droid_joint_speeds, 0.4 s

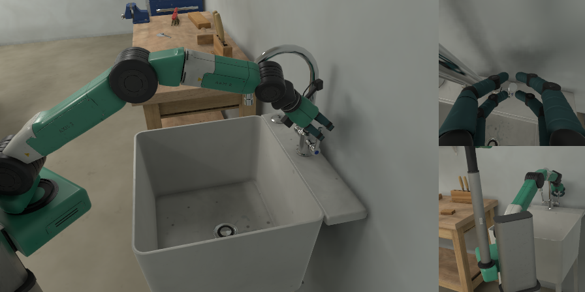R joints 50 53 53 22 33 59, 617 -579 993, 59 -38 -71, -54 -84 0, 11, tips 20 -12 144, 18 14 147, -18 13 146, -18 -15 145. Torso joints 725. Camera -175 -786 1483, 67 47 -57, 55 -83 -4

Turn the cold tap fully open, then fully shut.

[0.08, -0.38, 0.39, 0.09, 0.03, -0.14, 0.45, -0.002, -0.043, 0.002, 0.000, 0.039, 0.001, 0.000, 0.040, 0.001, 0.000, -0.031, 0.002, 0.000]
